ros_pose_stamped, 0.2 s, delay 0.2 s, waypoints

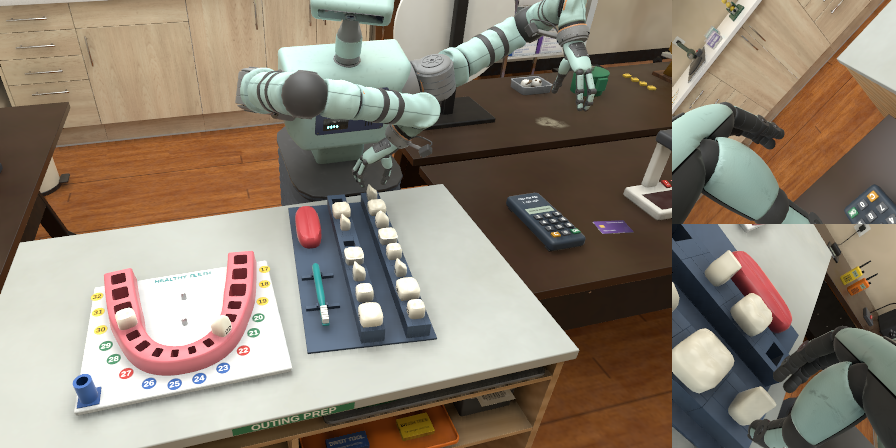R 323 4 85, -12 1 -99, -11 -99 0, 37, tips 13 15 104, 18 64 105, 4 64 105. L 417 415 293, 0 0 -100, -100 0 0, 81, tips 13 10 103, 18 -89 104, 3 -90 105. Base. Camera 1347 -363 733, -79 21 -58, 26 97 0
right_pose: {position: {x: 0.3227, y: 0.0036, z: 0.0852}, orientation: {x: -0.997, y: 0.055, z: 0.062, w: 0.004}}
right_gripper: {position: 0.0368}
right_thumb: {thumb_x: 0.0126, thumb_y: 0.0147, thumb_z: 0.1044}
right_index: {index_x: 0.0175, index_y: 0.0644, index_z: 0.1051}
right_middle: {middle_x: 0.0036, middle_y: 0.0639, middle_z: 0.1052}
left_pose: {position: {x: 0.4167, y: 0.4149, z: 0.2925}, orientation: {x: 0.707, y: -0.707, z: 0.000, w: 0.001}}
left_gripper: {position: 0.0806}
left_thumb: {thumb_x: 0.0127, thumb_y: 0.0103, thumb_z: 0.1033}
left_index: {index_x: 0.0178, index_y: -0.0890, index_z: 0.1043}
left_middle: {middle_x: 0.0035, middle_y: -0.0895, middle_z: 0.1052}
base: {forward: 0.0000, left: 0.0000, turn_left: 0.000}

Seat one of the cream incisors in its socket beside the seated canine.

right_pose: {position: {x: 0.3221, y: 0.0030, z: 0.0536}, orientation: {x: -0.997, y: 0.053, z: 0.060, w: 0.002}}
right_gripper: {position: 0.0238}
right_thumb: {thumb_x: 0.0127, thumb_y: 0.0215, thumb_z: 0.1044}
right_index: {index_x: 0.0175, index_y: 0.0575, index_z: 0.1052}
right_middle: {middle_x: 0.0037, middle_y: 0.0557, middle_z: 0.1052}
left_pose: {position: {x: 0.4170, y: 0.4150, z: 0.2924}, orientation: {x: 0.707, y: -0.707, z: -0.001, w: 0.000}}
base: {forward: 0.0009, left: 0.0009, turn_left: -0.001}
